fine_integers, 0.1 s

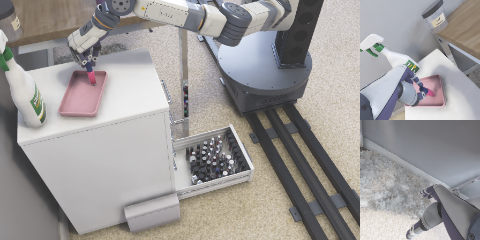R 610 -134 342, 0 0 -100, 100 0 0, 96, tips 15 -12 123, 21 106 124, 4 106 125, -13 107 122, -28 104 102. L 666 562 739, 8 3 -100, -95 -29 -9, 4, tips 15 -33 124, 16 -58 125, 7 -45 63, -10 -43 56, -22 -42 51. Base. Camera 397 1309 1376, 1 -64 -77, -100 2 -3
61036,-13353,34178,-22217,-22209,-2,9600,1497,-1202,12307,2111,10563,12425,396,10632,12533,-1253,10667,12163,-2814,10435,10223,66555,56200,73860,-24670,18208,-761,383,1524,-3251,12402,1586,-5763,12523,659,-4506,6304,-1010,-4340,5550,-2193,-4201,5128,0,0,0

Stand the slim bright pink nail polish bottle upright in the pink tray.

61035,-13344,34181,-22215,-22211,-1,9600,1492,-1200,12307,2112,10562,12425,393,10631,12533,-1256,10666,12164,-2816,10434,10224,66562,56204,73832,-24660,18245,-773,0,1524,-3402,12352,1586,-5670,12477,655,-4503,6288,-1040,-4286,5564,-2144,-4175,5154,-2,2,3
